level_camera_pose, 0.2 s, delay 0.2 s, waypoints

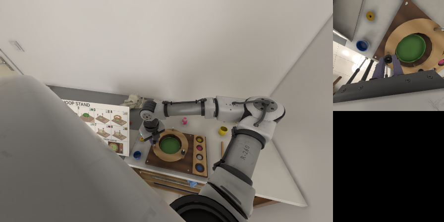R -66 525 328, 1 100 0, 84 -1 54, 21. Base. Camera 648, 0 68 73, 100 0 0
R483631332501600500584499554021 B500500500

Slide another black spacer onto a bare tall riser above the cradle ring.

R484632331501600500584499554000 B499500500
